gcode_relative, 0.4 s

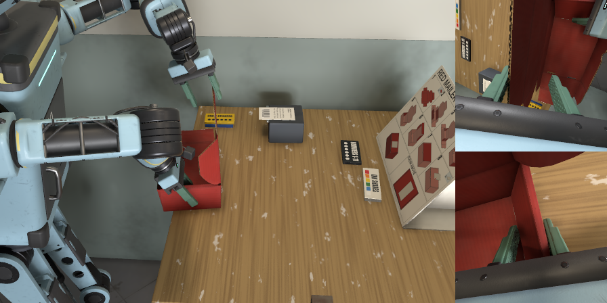R 388 40 36, 52 -3 -85, -5 -100 1, 40. L 438 163 265, 34 -3 -94, -93 11 -34, 60. Base. Camera 412 -1010 917, 6 82 -58, 100 -8 -1

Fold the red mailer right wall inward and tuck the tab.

T1 G91 G1 X10.3 Y-5.5 Z0.8 A-0.2 B-0.1 C-0.2 S27.0
T2 G91 G1 X10.1 Y-1.3 Z-0.2 A0.0 B0.0 C0.0 S59.7
